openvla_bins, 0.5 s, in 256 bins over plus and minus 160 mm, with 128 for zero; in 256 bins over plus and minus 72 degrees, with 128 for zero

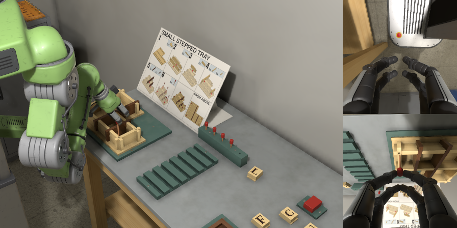R -183 10 1664, 36 52 77, -64 -47 61, 8, tips 19 -11 146, 18 12 146, -18 6 145, -18 -4 145. L -487 253 1891, 0 79 61, -82 35 -45, 9, tips 18 13 147, 18 -12 146, -18 -12 147, -18 13 146. Base. Camera 1980, 0 -79 -61

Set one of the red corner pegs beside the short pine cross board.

128 134 131 130 128 129 0 128 128 128 128 128 128 128 128 128 128 128 128 128 128 128 128 128 128 19 128 128 128 128 128 128 128 128 128 128 128 128 128 128 128
